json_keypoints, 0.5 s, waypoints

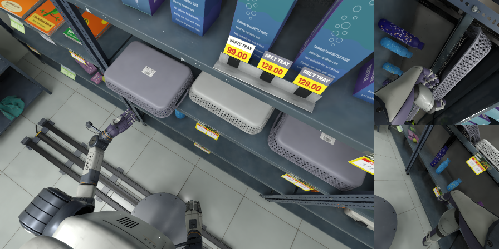R 196 -127 682, 11 1 -99, 84 54 9, 96, tips 15 -12 123, 21 106 124, 4 106 125, -13 107 122, -28 104 102. L 459 363 883, 43 -46 78, -86 6 51, 44, tips 15 -17 124, 21 -76 125, 4 -77 125, -13 -78 122, -27 -80 109. Base. Camera 276 -85 1767, 29 17 -94, 47 -88 -2
{"right": {"points": [183.0, -128.2, 801.5, 147.0, -158.7, 676.8, 244.2, -96.2, 687.5], "thumb": [14.9, -12.0, 123.1], "index": [21.1, 105.6, 124.2], "middle": [3.9, 106.3, 125.3], "ring": [-12.5, 106.7, 121.6], "little": [-28.1, 104.4, 102.2]}, "left": {"points": [407.7, 417.8, 789.5, 431.2, 364.7, 899.4, 486.7, 360.9, 866.8], "thumb": [15.0, -17.0, 124.2], "index": [21.0, -76.3, 125.1], "middle": [3.9, -76.6, 125.1], "ring": [-12.5, -77.6, 121.9], "little": [-27.4, -79.9, 109.4]}, "base": [0.0, 0.0, 0.000]}

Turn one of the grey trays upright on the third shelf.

{"right": {"points": [183.6, -128.2, 801.4, 147.6, -158.6, 676.7, 244.7, -96.1, 687.3]}, "left": {"points": [494.0, 413.7, 805.2, 496.6, 362.9, 918.6, 557.2, 358.5, 896.9], "thumb": [15.2, -16.9, 124.3], "index": [20.9, -76.5, 125.1], "middle": [4.3, -76.8, 125.1], "ring": [-12.5, -78.1, 121.9], "little": [-27.4, -79.8, 109.5]}, "base": [-0.1, 0.2, 0.000]}
